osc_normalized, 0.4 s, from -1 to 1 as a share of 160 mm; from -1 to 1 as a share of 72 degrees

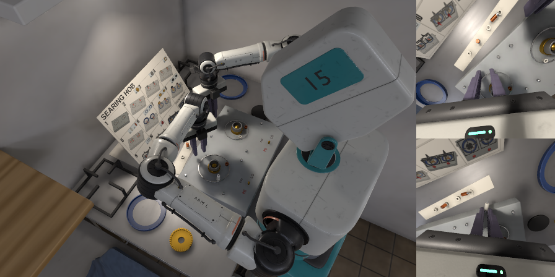R 520 -195 84, -13 5 -99, -32 -95 0, 11. L 452 -16 99, -1 0 -100, -44 -90 0, 25. Base. Camera 53 452 1032, 35 -46 -81, -80 -60 -1

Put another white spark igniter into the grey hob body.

[-0.123, -0.068, 0.040, 0.012, 0.018, -0.221, 1.00, 0.435, -0.141, -0.150, 0.000, -0.002, 0.007, 0.62, 0.000, 0.000, 0.000]
